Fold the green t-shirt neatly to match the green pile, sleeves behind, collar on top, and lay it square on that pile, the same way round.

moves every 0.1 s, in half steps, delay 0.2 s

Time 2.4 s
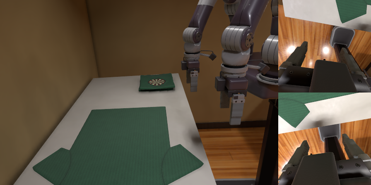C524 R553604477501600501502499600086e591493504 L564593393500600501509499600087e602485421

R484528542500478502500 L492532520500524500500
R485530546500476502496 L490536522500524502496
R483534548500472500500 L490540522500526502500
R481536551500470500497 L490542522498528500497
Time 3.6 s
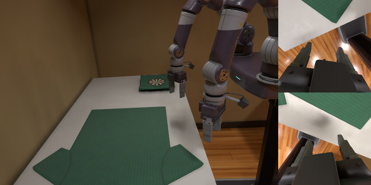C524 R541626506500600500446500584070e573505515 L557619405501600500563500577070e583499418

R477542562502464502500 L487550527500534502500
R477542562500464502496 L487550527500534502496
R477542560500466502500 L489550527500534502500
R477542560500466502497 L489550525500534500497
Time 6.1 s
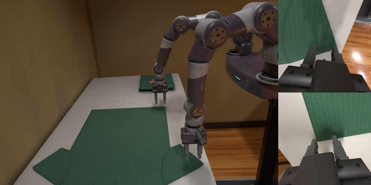C524 R523660552500600500400500506042e555540546 L545660425500600500600500494042e558534427

R502506500 L502504500
R502512500 L502512500
R500516500 L504518499
R498518500 L504520499
R500520500e496514501 L506520499e506522501
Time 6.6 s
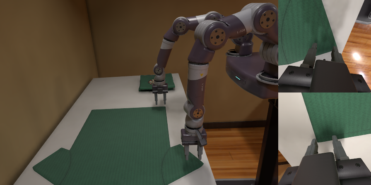C524 R523661552500600499400500506042e555541546 L545661425500600500600500494042e558535427

R500520500e492510502 L504520499e508522500
R502518500e492508502 L504516499e506520501
R500514500e494508503 L502512500e504516501
L502508500
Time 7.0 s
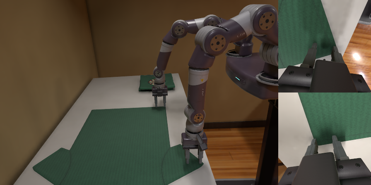C524 R522666552500600499400500506042e553545546 L546666424500600500600500494042e558540427

R500502502
Re511506496
R502498500
hold
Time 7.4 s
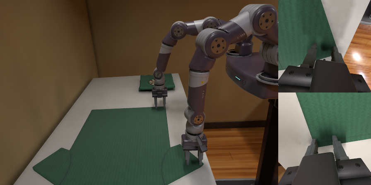C524 R522668552500600499400500506042e552546547 L546668424500600500600500494042e559542427

R502498500 L502500500
R502502500 L502502500
R502506500 L502506500
hold
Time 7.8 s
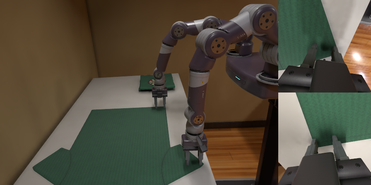C524 R522668552500600500400500506042e552547547 L546668424500600500600500494042e559542427

hold
hold
R502500500
R502502500
hold
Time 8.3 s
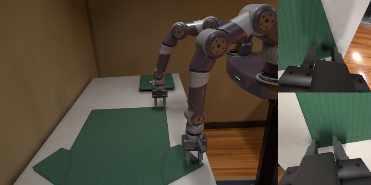C524 R522669552500600499400500506042e552548547 L546668424500600500600500494042e559542427

hold
R502500500500498500495 L502504500500500502495
hold
hold
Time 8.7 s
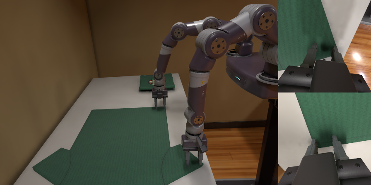C524 R522669552500600499400500506042e552548547 L546668424500600500600500494042e559542427

L504504499500500500497
hold
hold
R502498500
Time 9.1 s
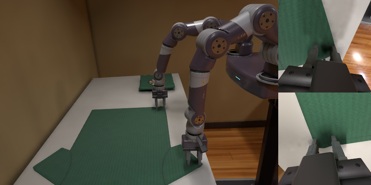C524 R522670552500600499400500505037e552548547 L546668424500600500600500494035e559542426

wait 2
L502504500500500500503
hold
L504504499500500500497
hold
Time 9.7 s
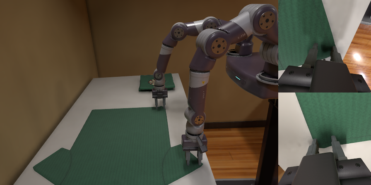C524 R522669552500600499400500505037e552548547 L546668424500600500600500494038e559542426

hold
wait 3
L502504500500498500503
hold
hold
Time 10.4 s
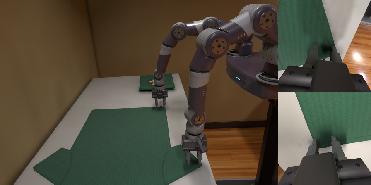C524 R522669552500600499400500505037e552548547 L546668424500600500600500494035e559542426

L504504501500500500497
hold
hold
hold
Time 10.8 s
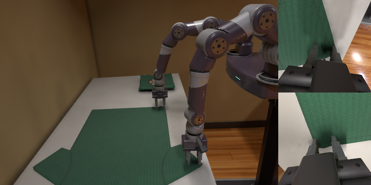C524 R522669552500600499400500505037e552548547 L546668424500600500600500495035e559542426

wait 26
R500498500500500500494 L504504499500500500497
hold
hold
L502504500500500500497
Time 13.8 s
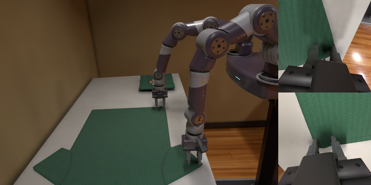C524 R522669552500600499400500505031e552548547 L546668424500600500600500495033e559542426

hold
hold
R502500500500502500495 L502504500500500500497
hold
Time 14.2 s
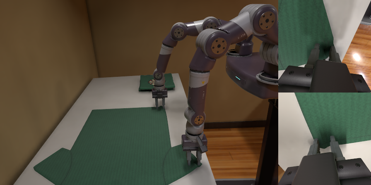C524 R522669552500600499400500505031e552548547 L546668424500600500600500494030e559542426

L504504499500500500497
hold
R502498500500498500495 L504504499500500500496
hold
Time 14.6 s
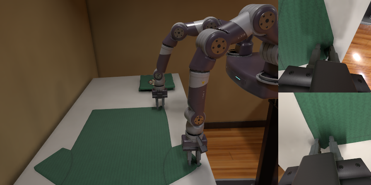C524 R522669552500600499400500506026e552548547 L546668424500600500600500494025e559542426

hold
hold
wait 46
R502500500500500500494 L504504501500500500495
hold
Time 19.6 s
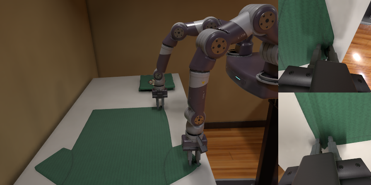C524 R522669552500600499400500505021e552548547 L546668424500600500600500494021e559542426

L502504500500500500497
hold
R502498500500500500495 L502504500500500500497
hold
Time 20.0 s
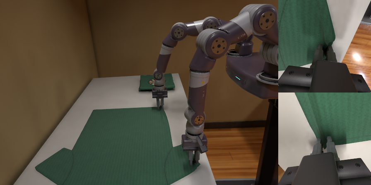C524 R522669552500600499400500505015e552548547 L546668424500600500600500494014e559542426

hold
R500500500500502502497 L504504499500500500496
R500500500500502502497
R502498500500500500500
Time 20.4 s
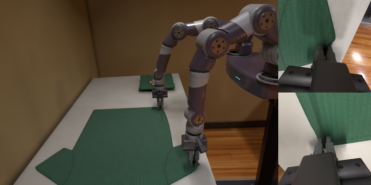C524 R522669552500600499400500505011e552548547 L546668424500600500600500494012e559542426

Re505508495
hold
hold
R502500500500500500495
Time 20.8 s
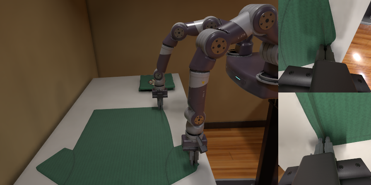C524 R522669552500600499400500506006e552548547 L546668424500600500600500494007e559542426

hold
hold
hold
hold
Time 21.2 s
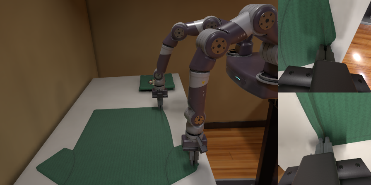C524 R522669552500600499400500506004e553548547 L546668424500600500600500494007e559542426

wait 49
R506492499 L508496500
R512484498 L514488499
R514480499 L516482499498500500495e513484502
R516480499 L516480499e519484502
R522488500 L520486500500500500500e519488502
R526494499 L524492499
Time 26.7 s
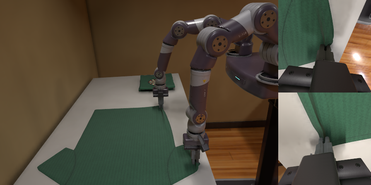C524 R524667552500600499400500506004e553545547 L548666424500600500600500494004e560540427

R530498498 L530496498
R534498497 L534498497e520498496
R540498498 L540498496e526498497
R545496499 L544496497
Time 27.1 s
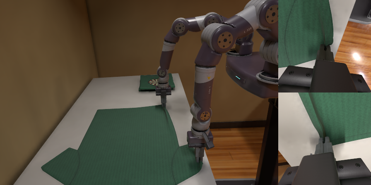C524 R528665552500600499400500506004e554542547 L551664424500600500600500494004e564538426

R547496499 L548496497
R548498497 L546498497
R548498497 L549496499
R553498498 L551496498
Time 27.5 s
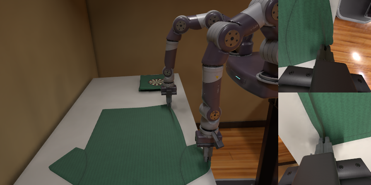C524 R537665552500600499400500506004e556539548 L561664423500600500600500494004e568537425

R553498498502500500500 L553496498
R553498498 L553496498
R553498498 L550496496
R551498498 L550498496
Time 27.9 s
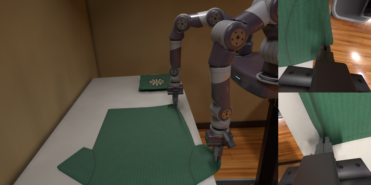C524 R547665551500600500400500506004e558537549 L571663423500600500600500494004e571536423

R548498497 L546498497
R544498497 L544498497
R540498498 L542496498
R536498499 L538496499
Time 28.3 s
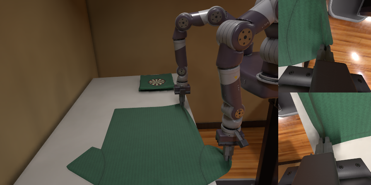C524 R556665550500600500400500506004e559536550 L580663422500600500600500494004e574536420

R534498497 L532498498
R528498499 L528498499
R518498498 L516498499
Le472506483
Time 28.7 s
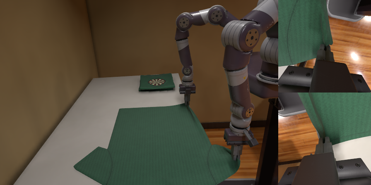C524 R565664550500600500400500506004e561536551 L589662422500600500600500494004e577537417

Le473506485
Le482506491
hold
hold
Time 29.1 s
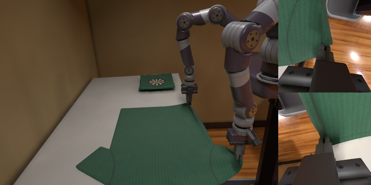C524 R567664550500600500400500506004e561536552 L591662422500600500600500494004e576537415

hold
hold
L502498500
hold
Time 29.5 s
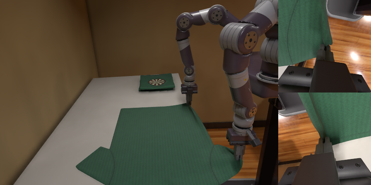C524 R567664550500600500400500506004e561536552 L591662422500600500600500494004e575538414

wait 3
R500494500500500498500 L498484500
R498490500 L494468499
R498486500497500496500 L490458500
R498484500497500496500 L486454503502500498500
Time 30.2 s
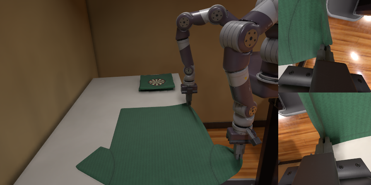C524 R567664550501600500400501506004e561536552 L590660422500600500600500494004e575536415

R498484502499500494500 L480452502
R496484501499500494500 L476452501502500498500
R492484500499500494500 L472450501
R490484500499500494500 L466450503502500498500
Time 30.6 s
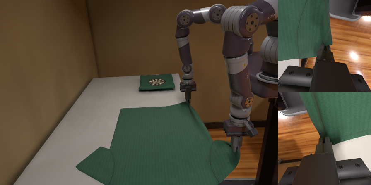C524 R566661550504600499400504506004e561533552 L587651422501600500600499494004e576526417

R490484502499500494500 L460450504501500496500
R488484502499500494500 L456452503
R488484500499500494500 L449454502500500498500
R486484501499500494500 L445458501500500498500
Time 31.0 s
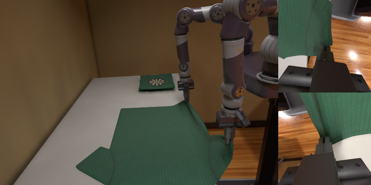C524 R564657550508600498401508506004e561530551 L579640423503600501600497494004e578514422

R484486499499500494500 L439460502
R484488499497500494500 L434464505502500498500
R482488500496500493500 L430470506502500498500
R480490502498500492500 L427476504
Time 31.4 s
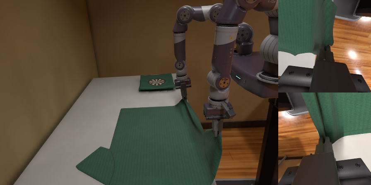C524 R560655550512599497401513505004e561527550 L566631423504600501600496495004e579507426

R480492502499500494500 L425484504500500498500
R480496502499500494500 L423490503
R480498500499500494500 L423498503500500498500
R480498500498500492500 L423504505
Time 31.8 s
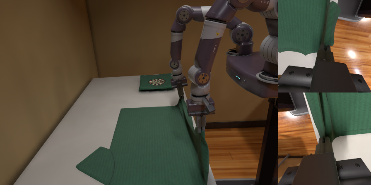C524 R556653550517598495402518505004e560527550 L550627424507600501600493495004e575506428

R480500500498500492500 L425510504500500498500
R480504502499500494500 L425516504
R482506502499500494500 L429524504500500500500
R484506501499500494500 L437528502500500500500
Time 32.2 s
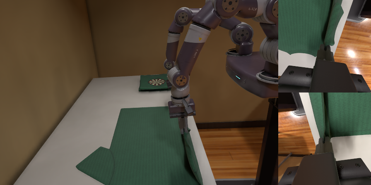C524 R551653551523597494403523505004e559529549 L534629425509600501599491494004e567512429

R490504500 L462518501
hold
hold
hold
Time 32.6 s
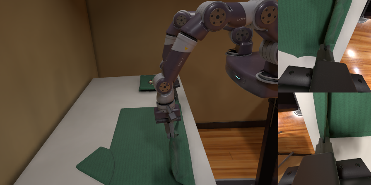C524 R547655551526596494404526505004e557533549 L522634426510600501599490494004e559521430

hold
L500500500
hold
R500498500
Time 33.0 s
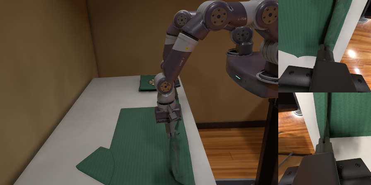C524 R548655551525596494404526505004e557533549 L523633426509600501599491494004e559521430

hold
hold
hold
hold
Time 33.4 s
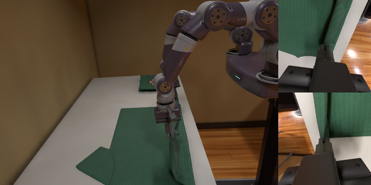C524 R548655551526596494404526505004e557533549 L523633426509600501599491494004e559521430

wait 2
R496504501499500496500 L480514500500500498500
R490508500499500494500 L456532503
R484512501499500494500 L445544503500500498500
R484512501499500494500 L449546502
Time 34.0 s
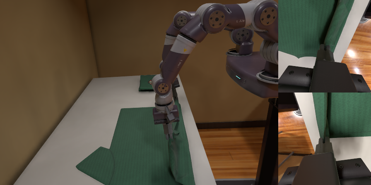C524 R547655551526596493404527505004e557534549 L521634426510600501599490494004e558523430

R490512500499500494500 L458548502500500500500
R494512499499500496500 L464546503
R494512501499500496500 L470546502500500500500
R494512501499500496500 L476546501
